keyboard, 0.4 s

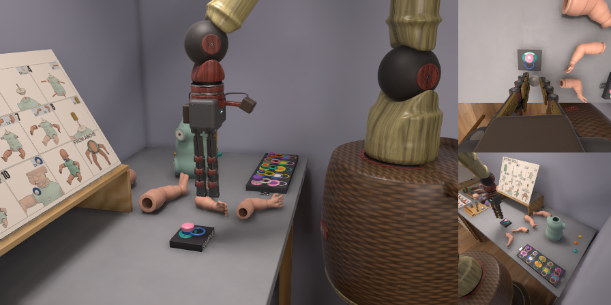R -42 313 813, 0 100 -1, 22 1 98, 25. Base. Camera 437, 0 29 96, 100 1 0

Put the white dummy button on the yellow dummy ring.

> d34 w89 x9
